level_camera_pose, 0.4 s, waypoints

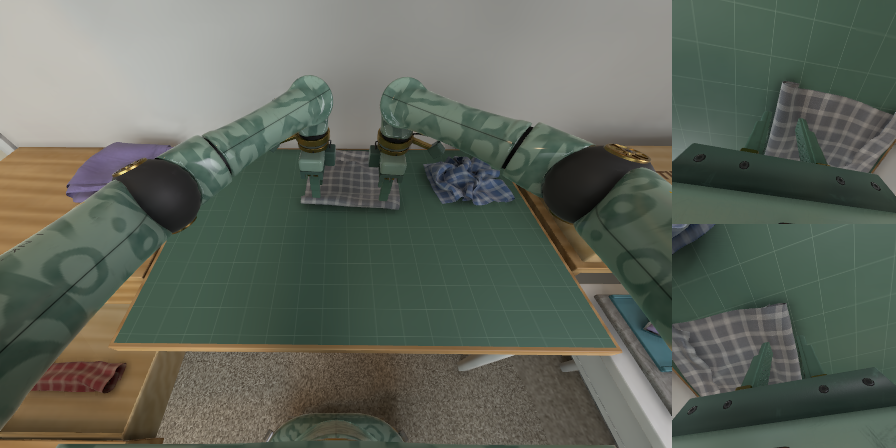R 114 422 441, -1 100 1, -7 1 -100, 35. L -46 424 453, 1 100 2, 7 -2 100, 35. Base. Head 0 52. Camera 1282, 0 78 62, 100 0 0
R529606360499600501493501400035 L489606363501600502507498600035 B500500500 E500500

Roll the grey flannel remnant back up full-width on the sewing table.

R529617360499600501493501400035 L488617363500600501507499600035
